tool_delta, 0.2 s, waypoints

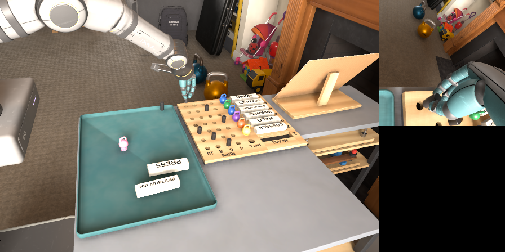R 13 482 830, 0 100 0, 48 0 88, 5, tips 12 30 105, 18 51 106, 3 44 104. Base. Camera 548, 3 60 80, 100 -5 0

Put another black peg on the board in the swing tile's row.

R500501502500500500495t502509497i499490497m500500500 B500500500
